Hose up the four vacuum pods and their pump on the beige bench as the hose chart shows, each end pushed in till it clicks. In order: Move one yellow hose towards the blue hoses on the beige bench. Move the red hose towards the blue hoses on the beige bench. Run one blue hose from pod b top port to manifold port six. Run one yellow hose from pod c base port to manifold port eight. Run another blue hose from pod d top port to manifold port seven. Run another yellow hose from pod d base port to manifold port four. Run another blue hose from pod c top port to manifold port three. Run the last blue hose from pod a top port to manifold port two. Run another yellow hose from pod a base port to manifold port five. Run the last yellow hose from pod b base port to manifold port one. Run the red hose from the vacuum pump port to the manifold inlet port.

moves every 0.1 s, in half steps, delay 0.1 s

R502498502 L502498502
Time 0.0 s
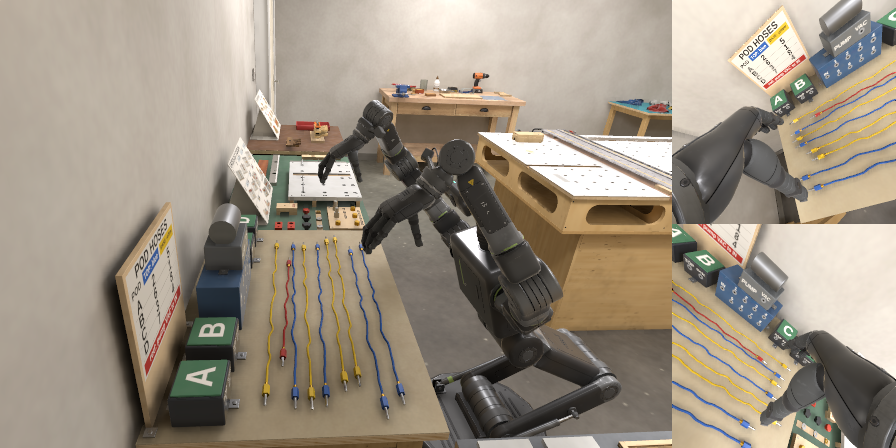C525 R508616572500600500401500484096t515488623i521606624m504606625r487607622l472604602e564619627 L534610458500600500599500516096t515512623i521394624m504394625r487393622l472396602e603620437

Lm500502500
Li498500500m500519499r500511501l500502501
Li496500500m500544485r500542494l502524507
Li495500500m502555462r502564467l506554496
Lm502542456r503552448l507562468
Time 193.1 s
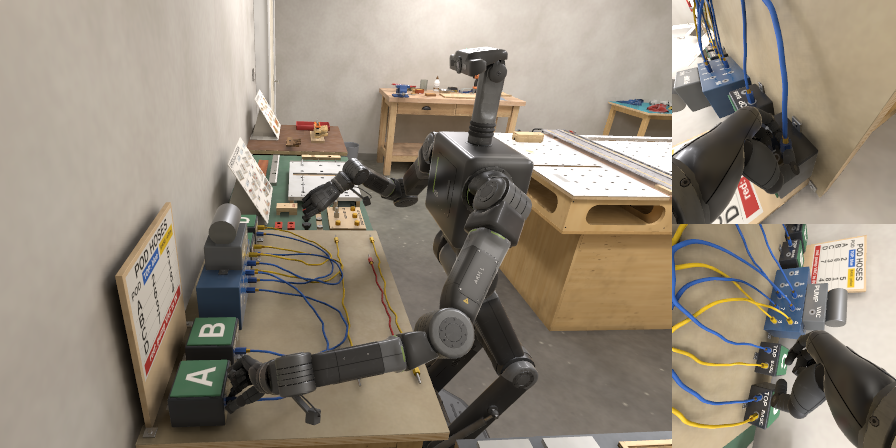C525 R481656588438572530457500410013t517528606i517567607m507544574r490540566l478539559e572652643 L448686418418554485501474404005t523467606i519440608m506455563r490457556l478458551e558642424

Lt500503500i499497499
L504498502t498507501i499493499m500501504r500502504l501502502
R506500505500502500500 L506494503t496504500m500502507r500501503l500501503
R523510529500510500500 L516478502500498500500t495502500i499497500m500502508r500502507l501502506
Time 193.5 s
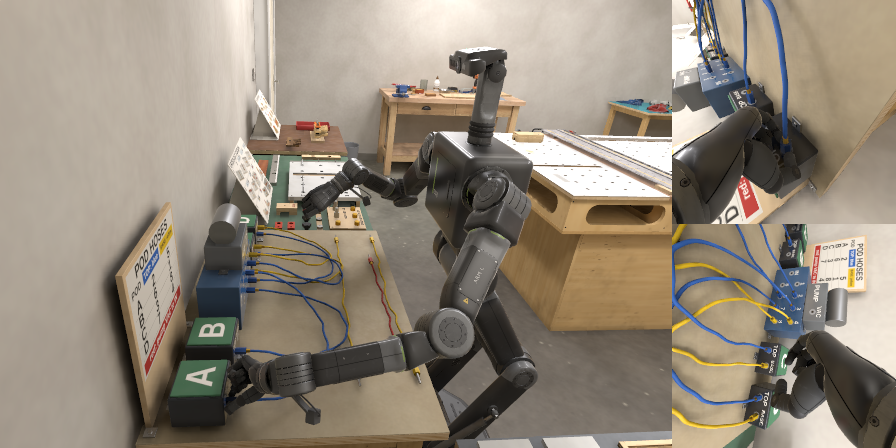C525 R481656588438572530457500410013t517528606i517567607m507544574r490540566l478539559e572652643 L448686418418555485500474404012t522473607i518435607m507456565r490458558l478459552e558642423

R540524555500520500500 L532460504502492500500m500500506l500500504e548494467
R552532570500530500500 L551446510506474501500m500499505r500500504l500500502e584494453
R556534571502536502500 L566444518510456501500r500500502l500500502e604498453
R551534564502540500500 L573450528512446501500r500500502e605520478
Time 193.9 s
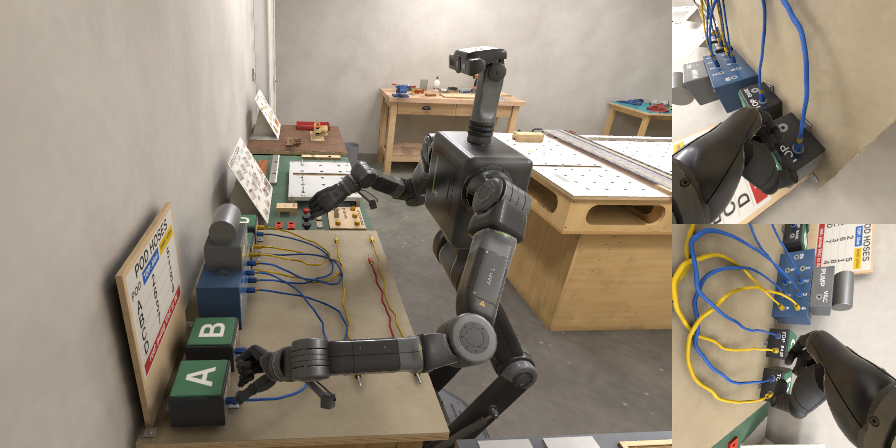C525 R489661599443573539444500417013t517528606i517567607m507544574r490540566l478539559e583652645 L456679418420555476512476404013t518473606i517434607m507457573r490459563l478460557e568641418

R542534555502542500500 L575456535514440504500e595544511
R531532548500542500500 L578466541516436504500r500500502l501500501e584564538
R527532541500540500500 L582474542516432504500e574568555
R524530537500540500500 L586484544516430504500
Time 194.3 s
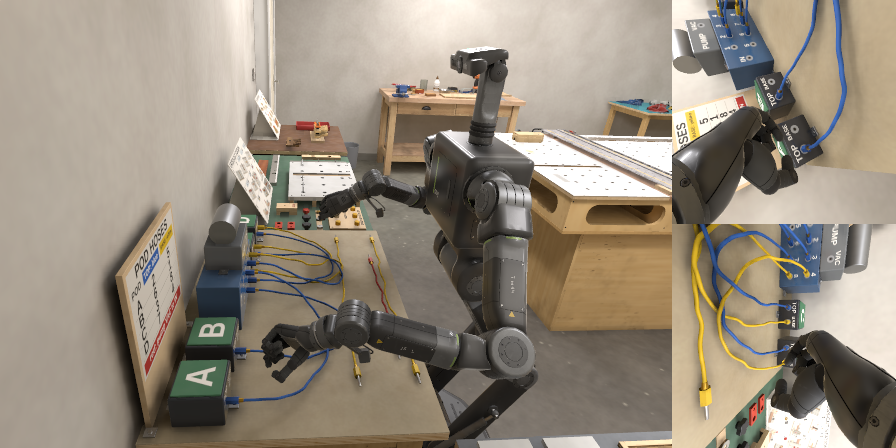C525 R498668610456572553423500436013t517528606i517567607m507544574r490540566l478539559e598657639 L472671424434558451550485415013t518473606i517434607m507456574r490459566l478460559e587648418

R524530533502540500500 L587490548516428504500l500501501
R521532529502538498500 L591502553516428504500r500501500
R519532526502538498500 L594508555514428502500
R515532524500538500500 L596520559514430502500
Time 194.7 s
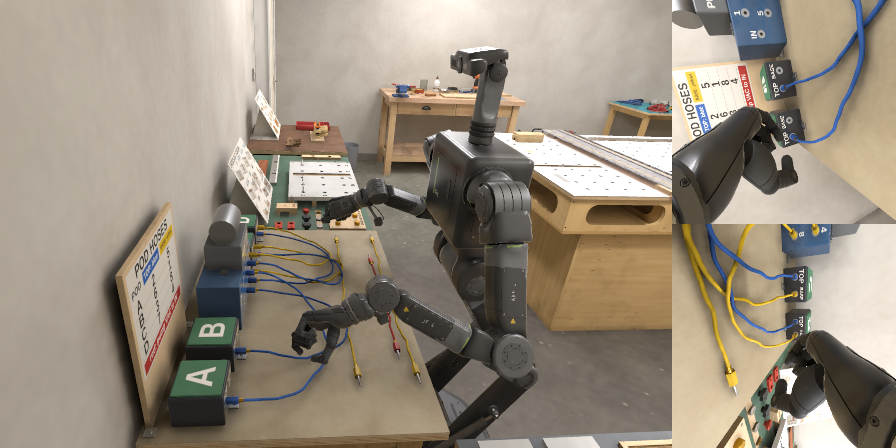C525 R504675617474572564408500461013t517528606i517567607m507544574r490540566l478539559e606664625 L494670433465563431587496451013t518473606i517434607m507456574r490460566l478461560e600667443

R514534522500538500500 L597530563516430502500e542540630
R510538519500536500500 L593546563516432500500e543518585
R508540515502532500500 L586558558514436500500e539504545
R505538509502524500500 L565566546510452499500e532498516
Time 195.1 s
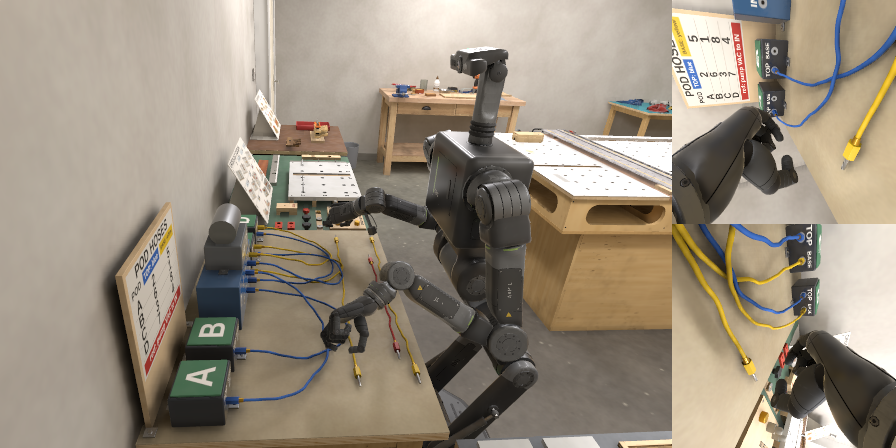C525 R507681622488572568401500483013t517528606i517567607m507544574r490540566l478539559e607667616 L512676444492569428599500490013t518473606i517434607m507456574r490460566l478461560e607672460

R502534502500514500500 L541568533506470499500e525496497
R500524500500506500500 L516550516e514496487
L505526509e505496491
hold
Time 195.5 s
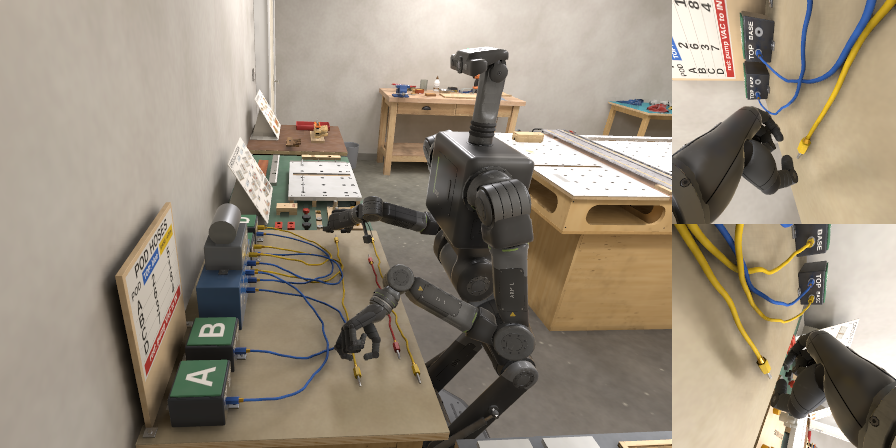C525 R508688622494572569400500492013t517528606i517567607m507544574r490540566l478539559e608669610 L520687449505572431600501508013t518473606i517434607m507456574r490460566l478461560e613671461

hold
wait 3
R496498500 L496502498
hold
L496500498
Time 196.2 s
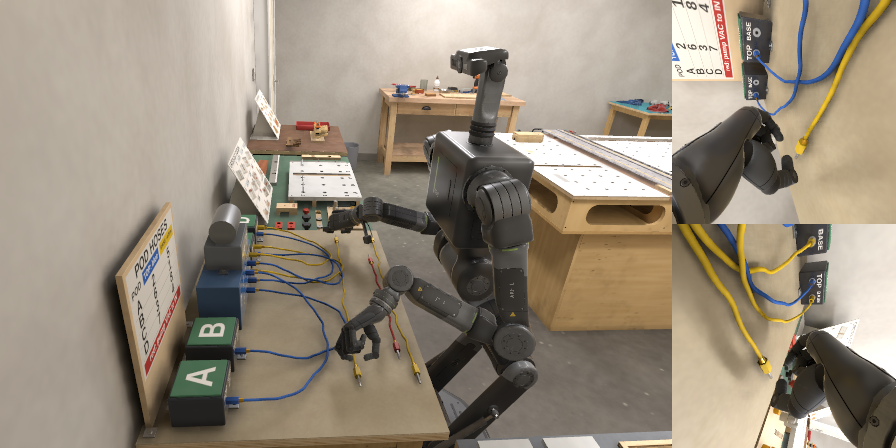C525 R508688622494572569400500492013t517528606i517567607m507544574r490540566l478539559e608669610 L520688449505572431600500508013t518473606i517434607m507456574r490460566l478461560e613671460

hold
hold
R496502498 L498502498500498500500
R497514490500496500500 L496514496500492500500
R498530484500492500500 L497528492500488500500
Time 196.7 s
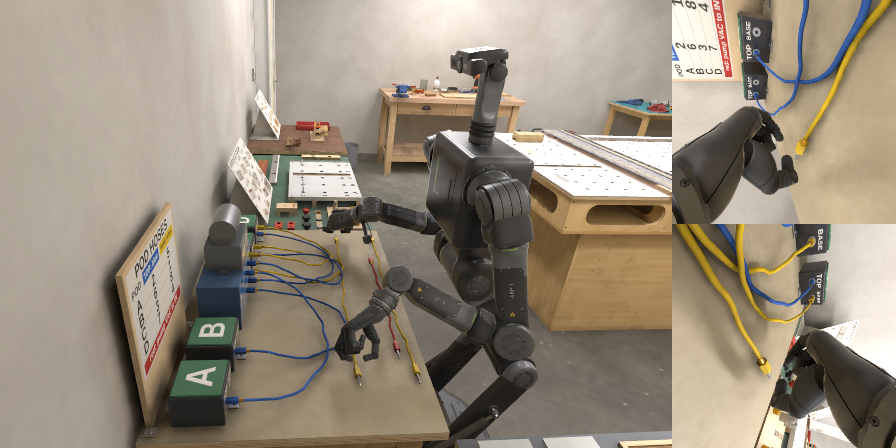C525 R508688622494572569400500492013t517528606i517567607m507544574r490540566l478539559e608669610 L520688449506572431600500508013t518473606i517434607m507456574r490460566l478461560e613671460

R500538486 L497536494
R499536494 L498536496500496500500
R498526498 L498528500
R498518500 L498520500
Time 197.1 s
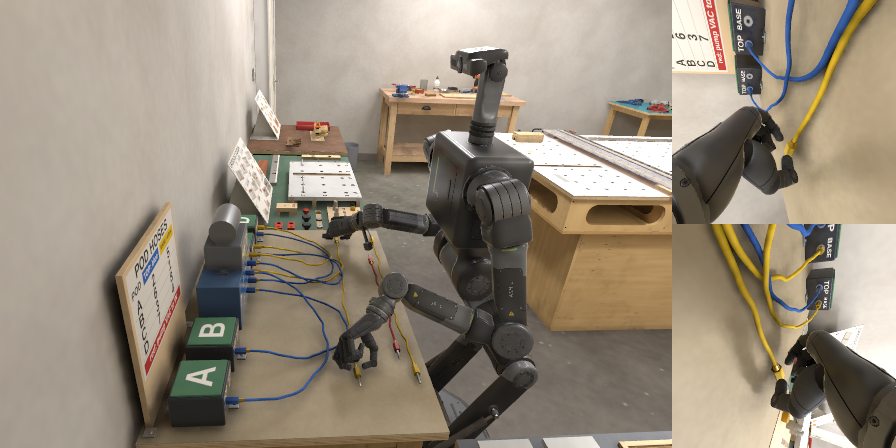C525 R508694620492572569401500488013t517528606i517567607m507544574r490540566l478539559e610669609 L520694448509572431599500514013t518473606i517434607m507456574r490460566l478461560e613672462

R498510500
hold
L498502500t500500501
hold
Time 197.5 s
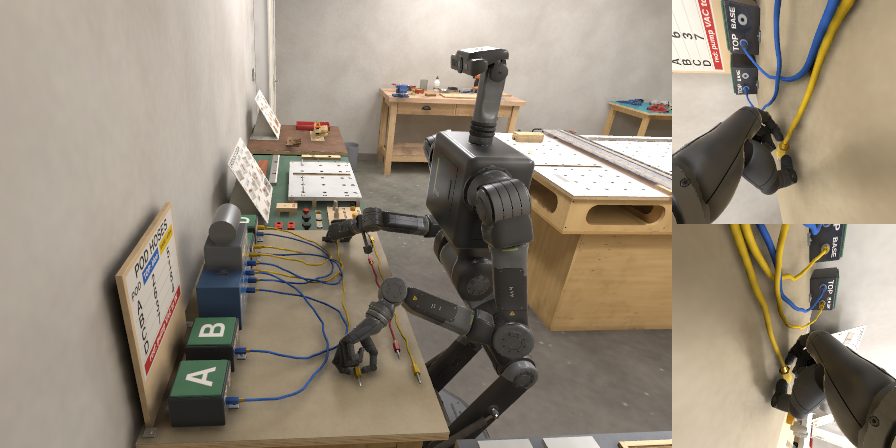C525 R508696620492572569401500488013t517528606i517567607m507544574r490540566l478539559e610669608 L520696448509572431599500514012t517472606i517434607m507456574r490460566l478461560e613672463

Ri500499501 Li500500501
R498502500500500498500t501505500i501495500 Lt501495501i501504501
Lt501495500
Ri501495500 Li501505500
Ri500495500 Li500505500
Li500505500
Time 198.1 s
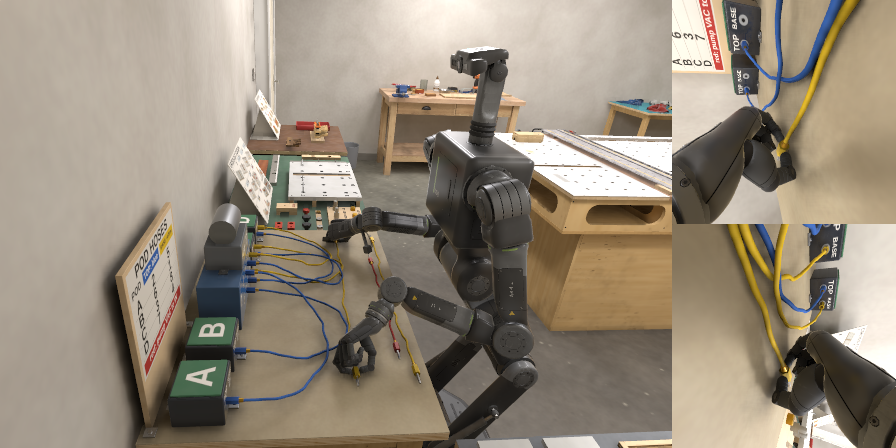C525 R507696620492572569401500488007t517532606i518563608m507544574r490540566l478539559e610669608 L520696448509572431599501514006t517468606i518437608m507456574r490460566l478461560e613672463

Rt500498500i500500501 Lt500501500i500501500
Rt501506497i502492496m500500499r500500499l501500499 Lt501494496i502508495m500500499r500499499l501499499
Rt502516491i503484490m500500497r500500497l501501498 Lt502484491i504517489m500500497r500500497l501500497
Rt503523487i505478485l501500497 Lt503478487i505522485
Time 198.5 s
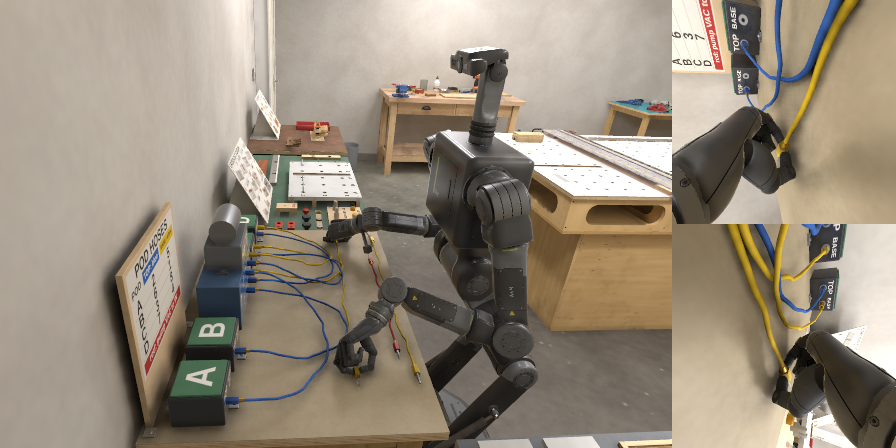C525 R508696620492572569401500488004t518533605i519560607m507544573r490540565l479539559e610669608 L520696448509572431599501514004t518467605i518439607m507456573r490460566l479461559e613672463

Rt503521487m500500497r500500497 Li505521487m500500497r500500497l501500497
R502502498t503522487i501479487m500500497r500500497l500500498 L498498500t502480490i504520489m500500497r500500497l501499497
R500494500m500500497l500500498 L498492500t503478488i505521487m500500497r500500497
R498482500t502520489i504480488m500500497r500500497l501501498 L498484500i505521486m500500497r500500497l500500498
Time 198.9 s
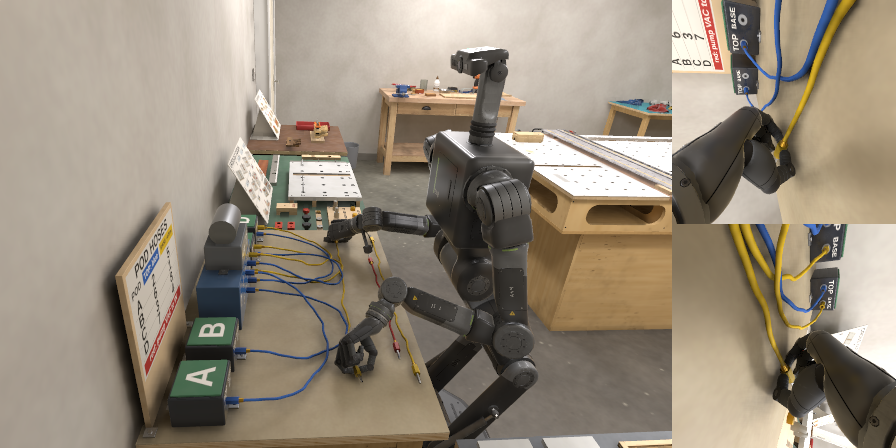C525 R508696620492572569401500488002t518535605i519559607m507544569r490540561l479539555e610669609 L520696448509572431599500514002t518465605i518441607m507456569r490460562l479460555e613672463

R498472500t501516491i503483490m500500497r500501497l501501498 L498472500t502481489i504518488m500500497r500500497l500500498
R498462498t501511494i502487493m500500497l500501498 L498462500t500486492i503515491m500500497l500500498
R498456498t501508495i502490494m500500497r500501497l500500498 L498454502t499490495i502511494m500500497r500499497l500499498
R498460498i502490495m500500497l500500498 L500462502t499491495i502510494m500500497l500499498
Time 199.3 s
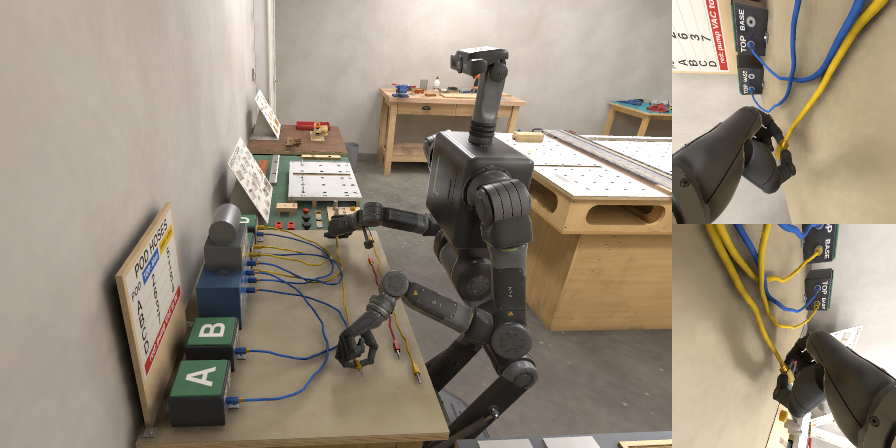C525 R508689619492572569401500488002t518535606i518559607m507544565r490541558l479540552e609669609 L520689448509572431599500514002t519465606i519441608m507456565r490460558l479460552e611672463

Rr500501498l500501498 L498480500
hold
Lm500499499r500499499l500499499
Rt500509495m500501499r500502499l500501500
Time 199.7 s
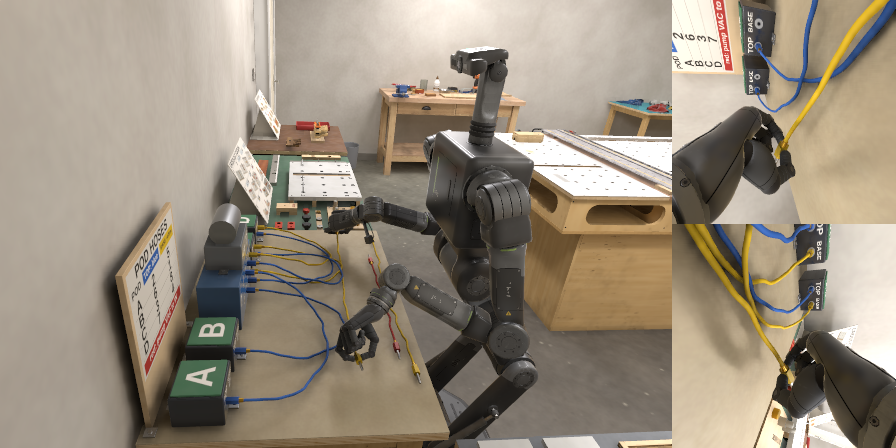C525 R508687619492572569401500488002t519534605i518559607m507544563r490541556l478541551e608669609 L520687448509572431599500514002t518466606i519441608m507456563r490459557l478459551e611672463

hold
R502490500502500500500 L504490500498500500500r499498500
R516462502508500501500 L518462502492500499500
R536446502514500502500 L542448505486500498500e519496492
R564464505520500502500t500510495i502490495 L570466508480500496500e556486488
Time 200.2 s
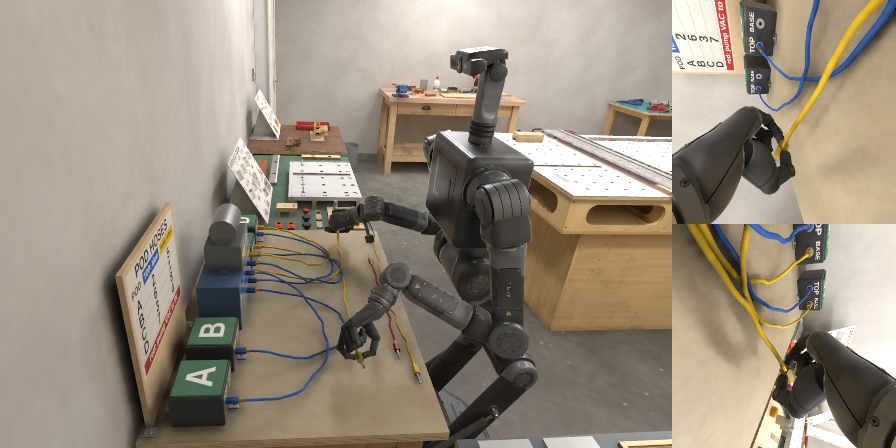C525 R509684620492571570401500488003t519534605i518559607m507545562r490543556l478542551e609669609 L521684449510571430599500514003t518466606i519441608m507455562r490457556l478458550e611672463

R576494505520498502500t500512493i502488493 L584494508480502496500t501487493i502513492e580476487
R561504497516496500500t501514492i503486492 L566502507486504496500t502485492i503515491e570474488
R525496489508492499500t500509495i502490495 L530494501492508497500t501484491i502516490
R476476477505486494500t500510495 L485472494497514494500t501486492i501514491r500500499
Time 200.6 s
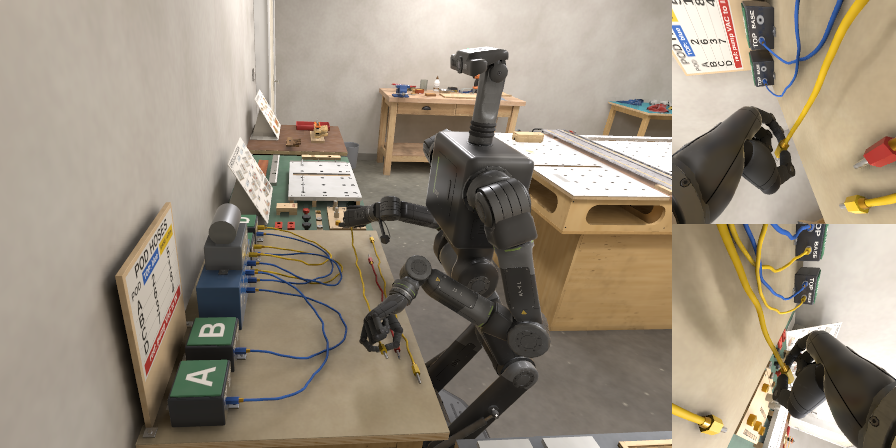C525 R522680620490561578401500487003t518534605i518559607m507545562r490543556l478542551e622663610 L536680450509562422599500512002t518466605i520441608m507455562r490457556l478458550e624668460

R442460465501480492500t500509495 L451452488499522492500t500491495i502510494
R415442452501474490500t500511494i502489494 L427436486501528490500t500490495i501511494
R408436441499468490500t500510495i502490495 L415432484501534490500t501489495i500512493
R413432430501460488500t500512493i502488493 L410434482501542488500t501487493i502514491
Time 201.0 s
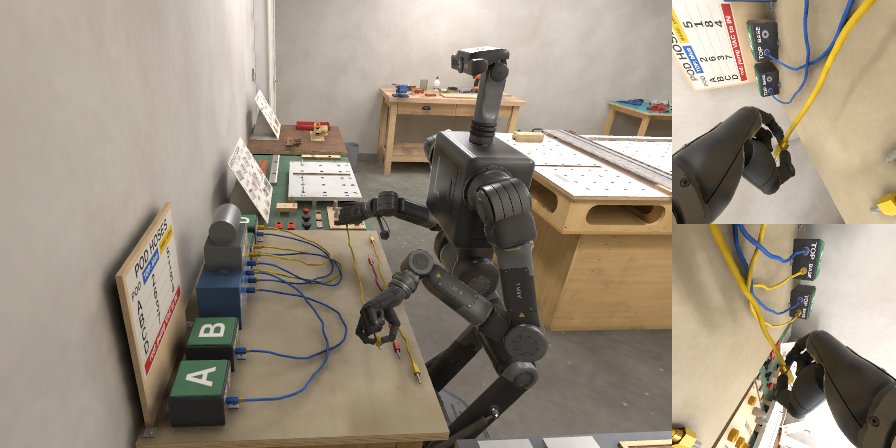C525 R511671613481560577404506472003t518534605i518559607m507545562r490543556l478542551e604670611 L526670448500560420600495496002t518466605i519441608m507455562r490457556l478458550e611670454

R425440415502456486500t501515492i503485491 L412446478500548486500t502484491i504516489l500500501
R437464398502454484500t502517490i504483489 L418470477500550486500t502482489i504518487
R444488387502456486500t502520488i504481487 L424492475499548488500t502479488i503520486
R447502379501458488500t502522486i505479485 L432506476501544488500t502478487i505521485
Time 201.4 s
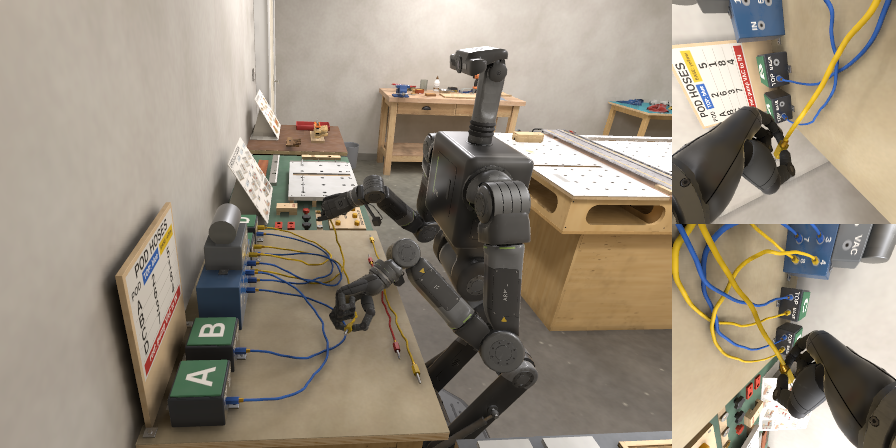C525 R497662598467562571415514448002t518534605i518559607m507545562r490543556l478542551e584672610 L510661444483561422594486468002t518465605i518441607m507455562r490457556l478458551e598668444

R450508377503462488500e418496464 L438510477501540488500
R452512378501464490500e414488476 L442512479501538490500
R452514378501464490500e414482480 L442514479499538490500
R455514380499464490500e411474482 L444516480499538490500
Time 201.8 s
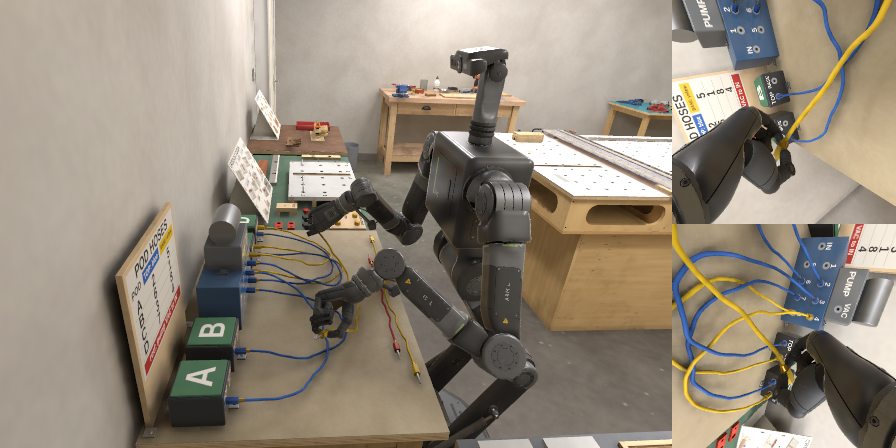C525 R485663570452563561436523426002t519535605i518559607m507545562r490543556l478542551e563670602 L495663440465563431578478441002t519465605i518441608m507455562r490457556l478458551e591660430

R456516378499464488500e407466483 L446518480499538490500
R458518378501464488500e405456487 L448520480501538490500
R458520378501464488500e403448485 L448520480501538488500
R456522378499462488500e403438483 L446520480499540488500
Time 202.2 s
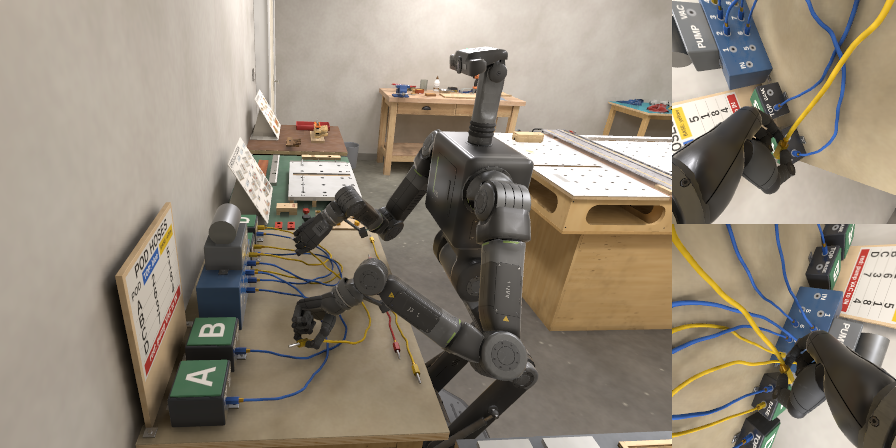C525 R477666548445566551455528415002t519535605i518559607m507545562r490543556l478542551e549665599 L485667436454565439561473425002t519465605i518441608m507455562r490457556l478458551e588654424

R453528386499460488500e421446469 L444526481499542488500
R448536391500456484500 L442534481500546486500
R447548399498454480500 L442546483502548482500
R450560410499458474500 L444558483503548474500
